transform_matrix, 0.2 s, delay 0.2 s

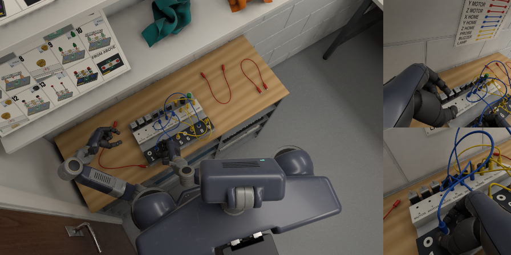R 389 164 59, 39 66 -65, 86 -51 0, 9, tips 17 29 124, 16 63 125, 6 44 63, -11 42 57, -22 42 51. L 421 298 260, -2 -72 -69, -100 2 0, 12, tips 15 -28 124, 15 -66 125, 7 -43 74, -10 -40 66, -22 -39 59. Base. Camera -8 133 1444, 31 -10 -95, -30 -96 1
right matrix: 0.328 0.860 0.391 0.389 0.557 -0.510 0.656 0.164 0.763 0.003 -0.646 0.059; gripper: 0.009; thumb: 0.017 0.029 0.124; index: 0.016 0.063 0.125; middle: 0.006 0.044 0.063; ring: -0.011 0.042 0.057; little: -0.022 0.042 0.051
left matrix: -0.018 -1.000 -0.016 0.421 -0.693 0.024 -0.720 0.298 0.720 -0.002 -0.694 0.260; gripper: 0.012; thumb: 0.015 -0.028 0.124; index: 0.015 -0.066 0.125; middle: 0.007 -0.043 0.074; ring: -0.010 -0.040 0.066; little: -0.022 -0.039 0.059
base: 0.000 0.000 0.000

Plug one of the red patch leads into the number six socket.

right matrix: 0.328 0.860 0.391 0.389 0.556 -0.510 0.656 0.163 0.764 0.003 -0.646 0.061; gripper: 0.011; thumb: 0.015 0.029 0.125; index: 0.015 0.066 0.126; middle: 0.007 0.043 0.070; ring: -0.011 0.040 0.064; little: -0.022 0.040 0.057
left matrix: -0.019 -1.000 -0.016 0.421 -0.693 0.024 -0.720 0.298 0.720 -0.002 -0.694 0.259; middle: 0.006 -0.043 0.073; little: -0.021 -0.039 0.059
